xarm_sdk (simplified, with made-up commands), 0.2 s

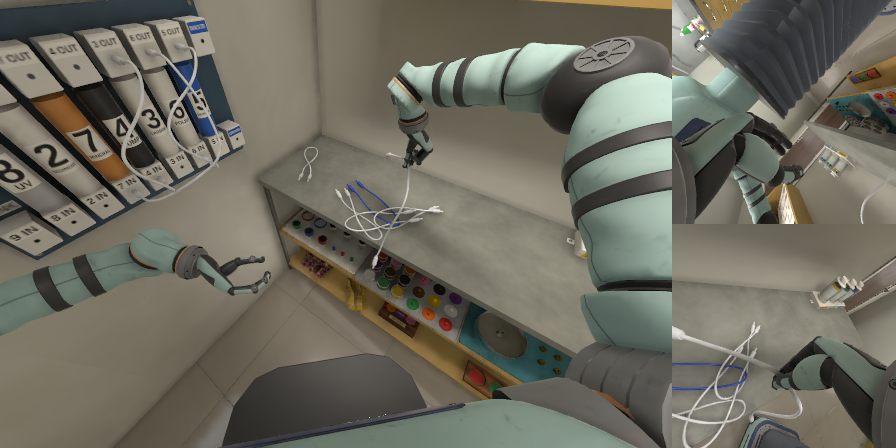R 580 -280 1126, 11 26 -96, -22 -93 -28, 0, tips 11 38 105, 14 44 106, 5 38 53. L 338 109 1070, 34 -93 -15, 93 30 20, 25, tips 13 -20 105, 17 -58 106, 3 -58 105. Base. Head -8 48. Camera 85 -10 1491, 64 -9 -76, -14 -99 0
right.set_servo_cartesian([580.4, -280.0, 1126.3, -163.7, -2.7, -14.2])
right.set_gripper_position(0)
right.move_thumb(11.5, 37.8, 105.0)
right.move_index(13.8, 43.9, 105.7)
right.move_middle(5.4, 38.4, 52.9)
left.set_servo_cartesian([338.4, 109.2, 1070.0, 126.4, 75.6, 55.4])
left.set_gripper_position(267)
left.move_thumb(12.6, -20.3, 104.6)
left.move_index(17.5, -58.1, 105.6)
left.move_middle(3.2, -58.2, 105.3)
base.move(0.0, 0.0, 0.0)
head.move(-8.0, 48.0)

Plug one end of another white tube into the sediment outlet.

right.set_servo_cartesian([574.8, -275.4, 1130.3, -163.7, -2.7, -15.4])
right.move_thumb(16.7, 68.2, 89.6)
right.move_index(19.9, 15.2, 89.8)
right.move_middle(5.4, 37.8, 52.7)
left.set_servo_cartesian([338.3, 109.3, 1070.0, 126.7, 75.6, 55.7])
left.move_thumb(12.8, -20.3, 104.5)
left.move_index(17.5, -58.4, 105.6)
left.move_middle(3.2, -57.8, 105.2)
base.move(0.0, 0.1, 0.0)
head.move(-7.9, 48.0)
